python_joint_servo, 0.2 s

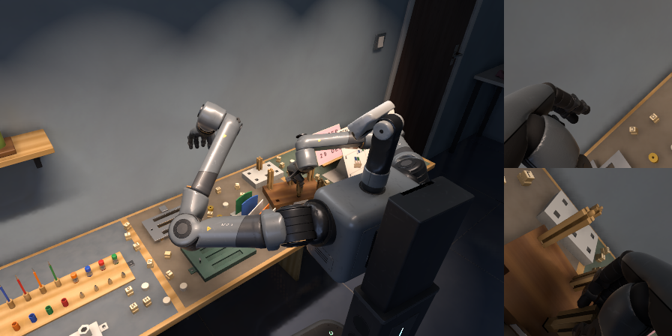R joints 68 54 -65 116 -137 99 -112, 499 -114 111, -3 -34 -94, 100 -8 0, 16, tips 16 30 123, 25 63 124, 6 62 124, -13 42 57. L joints 44 64 -11 120 62 -101 44, 565 269 334, 0 0 -100, -100 0 0, 96, tips 17 13 122, 29 -106 123, 6 -107 125, -18 -107 121. Torso joints 576. Base. Camera -445 654 1012, 71 -41 -57, -48 -88 2
right.servo_j([1.189, 0.947, -1.142, 2.025, -2.393, 1.730, -1.951])
right.gripper.move(0.016)
right.move_thumb(0.016, 0.030, 0.123)
right.move_index(0.025, 0.063, 0.124)
right.move_middle(0.006, 0.062, 0.124)
right.move_ring(-0.013, 0.042, 0.057)
left.servo_j([0.770, 1.110, -0.193, 2.094, 1.079, -1.760, 0.761])
left.gripper.move(0.096)
left.move_thumb(0.017, 0.013, 0.122)
left.move_index(0.029, -0.106, 0.123)
left.move_middle(0.006, -0.107, 0.125)
left.move_ring(-0.018, -0.107, 0.121)
torso.move(0.576)
base.move(0.000, 0.000, 0.000)

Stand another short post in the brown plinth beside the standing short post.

right.servo_j([1.182, 0.944, -1.152, 2.024, -2.403, 1.722, -1.944])
right.gripper.move(0.001)
right.move_thumb(0.020, 0.059, 0.111)
right.move_index(0.024, 0.047, 0.118)
right.move_middle(0.006, 0.047, 0.117)
right.move_ring(-0.013, 0.041, 0.058)
